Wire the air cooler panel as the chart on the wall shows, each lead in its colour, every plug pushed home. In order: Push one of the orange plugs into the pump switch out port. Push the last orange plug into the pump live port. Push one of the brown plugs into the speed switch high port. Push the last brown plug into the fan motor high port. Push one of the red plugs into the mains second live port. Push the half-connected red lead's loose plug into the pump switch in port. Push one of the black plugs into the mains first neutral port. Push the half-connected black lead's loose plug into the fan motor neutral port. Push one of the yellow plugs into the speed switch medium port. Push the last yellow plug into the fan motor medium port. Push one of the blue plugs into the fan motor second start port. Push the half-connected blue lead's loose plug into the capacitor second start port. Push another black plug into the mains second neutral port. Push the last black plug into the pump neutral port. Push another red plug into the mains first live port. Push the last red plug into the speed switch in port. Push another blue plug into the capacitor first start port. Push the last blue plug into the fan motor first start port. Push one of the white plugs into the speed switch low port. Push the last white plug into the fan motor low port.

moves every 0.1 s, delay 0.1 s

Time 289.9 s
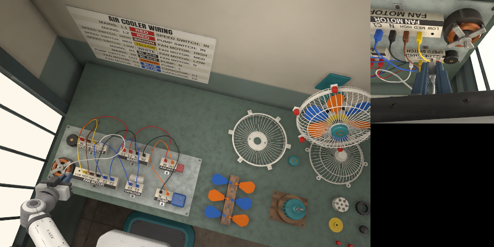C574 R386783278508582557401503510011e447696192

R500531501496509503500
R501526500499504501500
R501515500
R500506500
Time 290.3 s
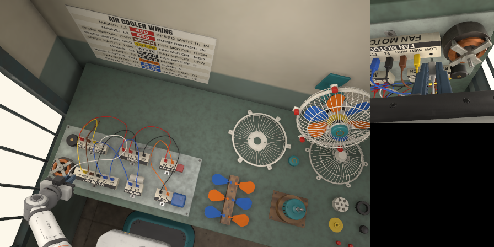C574 R385796278512585551403500523011e440698198

hold
hold
R501506501
R502512503
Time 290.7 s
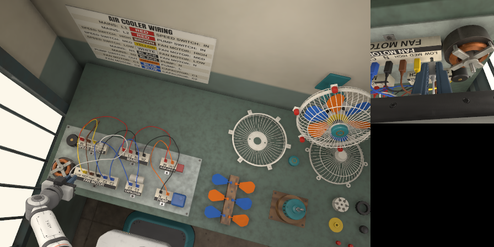C574 R385797278512585552403500523011e439698198

R503512506
R503508509
R503503511
R503501512
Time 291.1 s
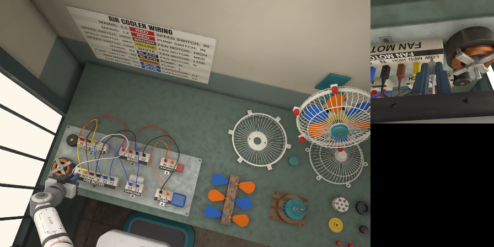C574 R386802280512585551403500523011e437698201

R502501509
R502502506
R500505502
R500509501
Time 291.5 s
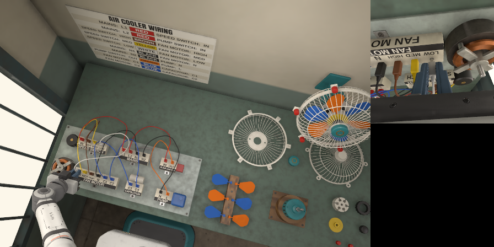C574 R387802284512585551403500523011e436699203

R500513500
R500515500
R500514500
hold
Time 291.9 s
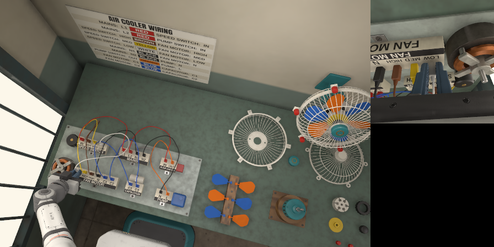C574 R387804284512584553403500523011e435699204

hold
R500505500
R500501500
R500499500
R500498500
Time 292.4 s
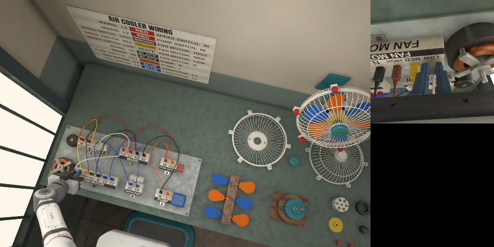C574 R387804284512585552403500523011e435699204

hold
hold
R500498500501500500510
R500498500501500500507
hold
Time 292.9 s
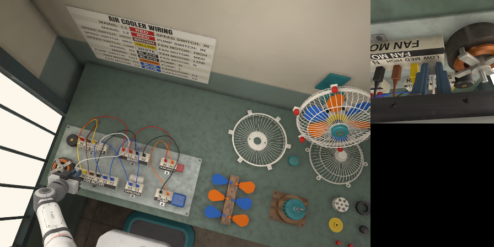C574 R387804284512585551403500523011e435699204

hold
R499494496
R498482489
R497468485497501500500
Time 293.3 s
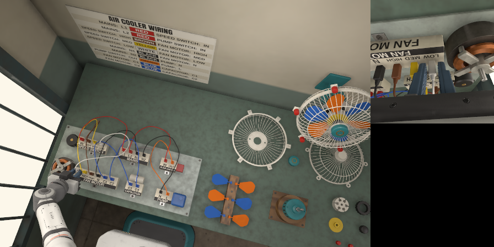C574 R387804284512585552403500523018e436699203

R497459486493503499500
R497456491489504499500
R497457495486505501500
R497460498484504503500
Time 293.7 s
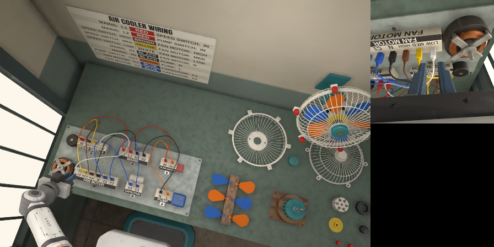C574 R386788278515588544404503526018e441697197

R496463499483502504500
R495466498483500505532
R495468498483499506500
R495470498484497507500
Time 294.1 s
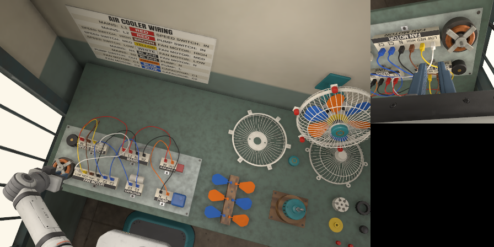C574 R384773277511597522404504529020e441698199

R496471498485496508500
R497478498488496507500
R498489500
hold
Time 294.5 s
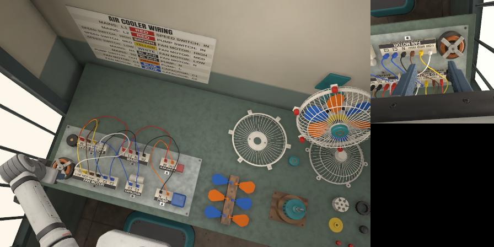C574 R382761276501600502403500524050e440698203

R500500499500500500500
hold
R500500500
hold
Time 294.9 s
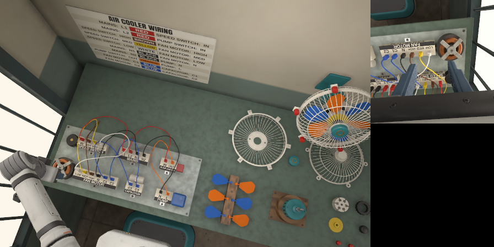C574 R382760276500600500403500523050e440698204

hold
hold
hold
hold
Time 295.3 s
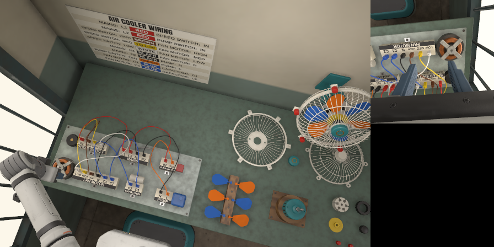C574 R382761276500600500403500523050e440698204

hold
hold
hold
hold
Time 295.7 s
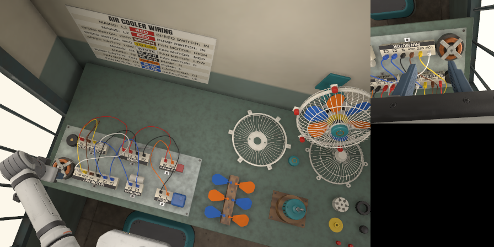C574 R382761276500600500403500523050e440698204

done
